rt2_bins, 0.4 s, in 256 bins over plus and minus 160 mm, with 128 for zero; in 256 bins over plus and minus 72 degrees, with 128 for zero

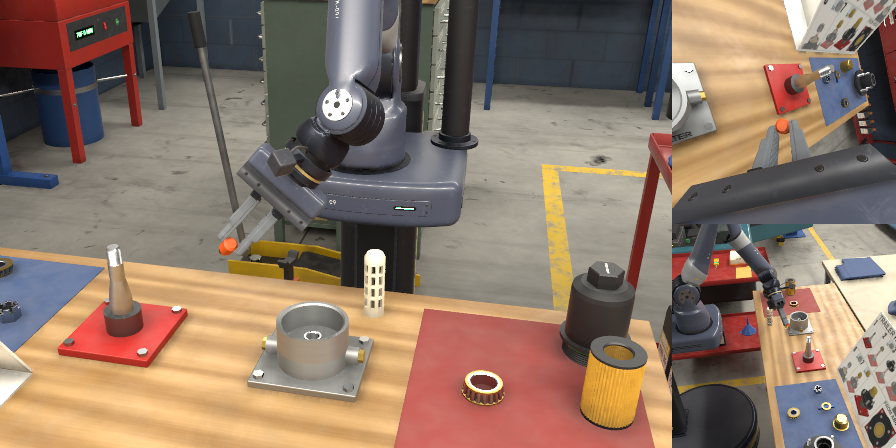R 459 -106 120, 23 -64 -73, -1 -75 66, 18. Base. Camera 1257 191 540, -89 -18 -43, -20 98 0

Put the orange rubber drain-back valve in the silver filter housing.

0 143 153 128 142 110 111 255 128 128 128
